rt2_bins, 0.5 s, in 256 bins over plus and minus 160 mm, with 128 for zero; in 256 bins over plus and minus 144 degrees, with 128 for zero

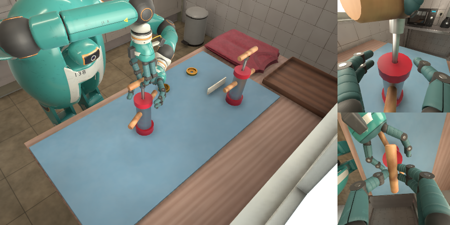R 467 -33 1131, 0 -3 -100, 97 -24 1, 13, tips 0 -17 144, 12 13 146, -12 14 146. L 466 -33 1039, 27 -94 -20, -96 -28 -1, 84, tips 0 51 145, 12 -50 147, -12 -51 147. Base. Camera 893 -536 1683, -36 57 -73, 82 57 4

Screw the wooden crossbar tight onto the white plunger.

0 128 128 129 128 128 128 254 128 125 131 128 130 130 128 131 130 125 133 128 128 128 128 131 128 120 128 128 139 128 128 139 128 128 128 128
